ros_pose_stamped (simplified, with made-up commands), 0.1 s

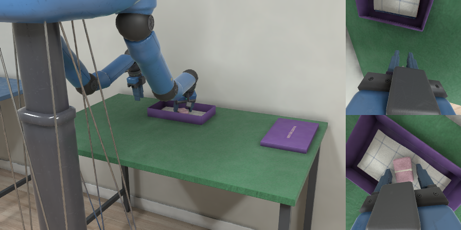R 707 -58 29, 35 35 -87, 70 -71 0, 68. L 646 160 87, 18 0 -98, -98 1 -18, 24. Base. Camera -942 -894 667, 83 45 -34, 47 -88 -2
right_pose: {position: {x: 0.7074, y: -0.0581, z: 0.0289}, orientation: {x: -0.894, y: -0.367, z: -0.238, w: 0.098}}
right_gripper: {position: 0.0684}
left_pose: {position: {x: 0.6460, y: 0.1601, z: 0.0869}, orientation: {x: -0.702, y: 0.707, z: -0.064, w: 0.062}}
left_gripper: {position: 0.0238}
base: {forward: 0.0000, left: 0.0000, turn_left: 0.000}

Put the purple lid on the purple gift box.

right_pose: {position: {x: 0.7075, y: -0.0582, z: 0.0292}, orientation: {x: -0.894, y: -0.367, z: -0.238, w: 0.098}}
left_pose: {position: {x: 0.6460, y: 0.1599, z: 0.0869}, orientation: {x: -0.702, y: 0.707, z: -0.064, w: 0.062}}
base: {forward: 0.0000, left: 0.0001, turn_left: 0.000}
